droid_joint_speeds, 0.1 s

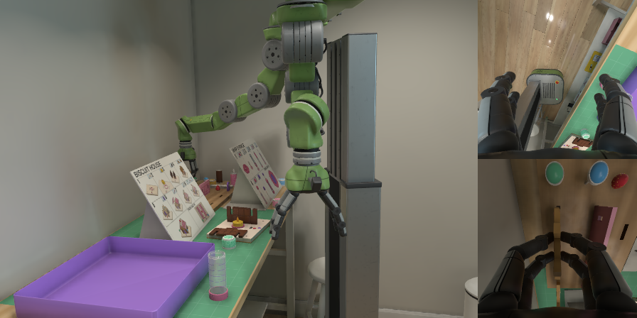R joints 42 30 28 26 149 99 -56, 490 -564 99, 1 -2 -100, -96 28 -1, 3, tips 19 -9 146, 18 9 146, -18 9 146, -18 -10 146. L joints 80 -44 75 77 127 139 -133, 133 492 190, 0 0 -100, 100 1 0, 126, tips 18 74 147, 18 -74 147, -18 -74 147, -18 74 147. Torso joints 841. Base. Camera 309 1351 496, -4 -99 -16, -100 4 -3

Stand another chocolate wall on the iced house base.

[-0.02, 0.01, -0.04, 0.00, -0.02, -0.04, 0.05, 1.00, 0.000, 0.000, 0.000, 0.000, 0.000, 0.000, 0.000, 0.000, 0.000, 0.000, 0.000, 0.000, 0.00, -0.01, 0.00, 0.00, 0.00, 0.00, 0.00, 0.00, 0.000, 0.000, 0.000, 0.000, 0.000, 0.000, 0.000, 0.000, 0.000, 0.000, 0.000, 0.000, 0.000, 0.000, 0.000, 0.00]
